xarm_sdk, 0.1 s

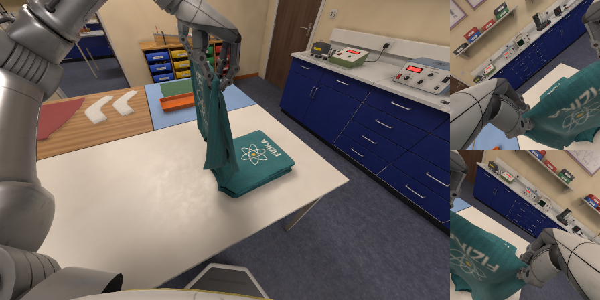R 492 60 1238, 0 0 -100, 43 -90 0, 2, tips 16 35 135, 25 52 135, 6 55 136, -12 53 132. L 683 152 1238, 0 0 -100, -43 90 0, 3, tips 16 -34 135, 25 -52 135, 7 -54 137, -11 -52 132. Base. Head 6 46. Camera 138 8 1379, 69 7 -72, 10 -100 0
right.set_servo_cartesian([491.6, 60.3, 1238.2, 179.9, 0.3, 25.7])
right.set_gripper_position(17)
right.move_thumb(16.0, 35.1, 134.7)
right.move_index(25.3, 52.0, 135.0)
right.move_middle(6.2, 54.7, 136.0)
right.move_ring(-11.5, 52.8, 132.0)
left.set_servo_cartesian([682.7, 151.5, 1237.9, 180.0, 0.1, -154.3])
left.set_gripper_position(27)
left.move_thumb(15.7, -33.9, 134.8)
left.move_index(24.9, -52.2, 135.1)
left.move_middle(7.3, -54.5, 136.6)
left.move_ring(-11.5, -52.0, 131.7)
base.move(0.0, 0.0, 0.0)
head.move(5.6, 45.8)

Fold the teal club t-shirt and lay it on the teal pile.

right.set_servo_cartesian([490.8, 63.0, 1238.5, 179.8, 0.3, 25.7])
right.set_gripper_position(0)
right.move_thumb(22.9, 83.9, 109.5)
right.move_index(16.7, 26.3, 121.1)
right.move_middle(5.5, 38.8, 127.3)
right.move_ring(-11.4, 51.3, 131.8)
left.set_servo_cartesian([681.9, 154.2, 1238.2, 180.1, 0.1, -154.3])
left.set_gripper_position(0)
left.move_thumb(22.7, -83.6, 108.8)
left.move_index(17.4, -26.6, 121.2)
left.move_middle(4.5, -37.1, 127.0)
left.move_ring(-11.4, -50.8, 131.7)
base.move(-0.2, 0.4, 0.0)
